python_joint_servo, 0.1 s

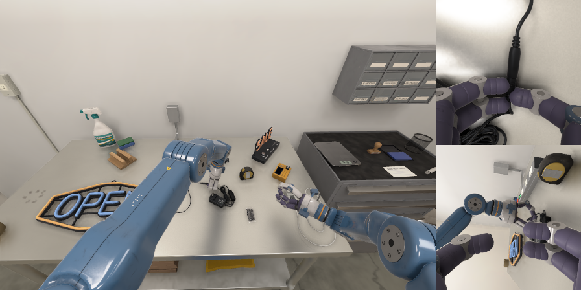R joints 97 -5 62 103 -79 22, 665 46 1023, 21 98 -4, 17 -8 -98, 30, tips 0 -24 130, 12 23 131, -12 23 130. L joints 98 8 44 -15 -59 -150, 655 351 892, -12 19 -97, 87 50 -1, 0, tips 0 10 130, 12 -7 131, -12 -6 130. Torso joints 821. Camera 158 42 1597, 70 38 -61, 47 -88 -1
right.servo_j([1.685, -0.084, 1.087, 1.803, -1.382, 0.381])
right.gripper.move(0.030)
right.move_thumb(0.000, -0.024, 0.130)
right.move_index(0.012, 0.023, 0.131)
right.move_middle(-0.012, 0.023, 0.130)
left.servo_j([1.710, 0.143, 0.776, -0.262, -1.022, -2.612])
left.gripper.move(0.000)
left.move_thumb(0.000, 0.010, 0.130)
left.move_index(0.012, -0.007, 0.131)
left.move_middle(-0.012, -0.006, 0.130)
torso.move(0.821)

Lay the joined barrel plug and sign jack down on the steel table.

right.servo_j([1.684, -0.084, 1.084, 1.803, -1.382, 0.382])
right.gripper.move(0.029)
left.servo_j([1.676, 0.143, 0.724, -0.256, -1.034, -2.619])
left.move_thumb(0.000, -0.008, 0.116)
left.move_index(0.012, 0.007, 0.122)
left.move_middle(-0.012, 0.007, 0.121)
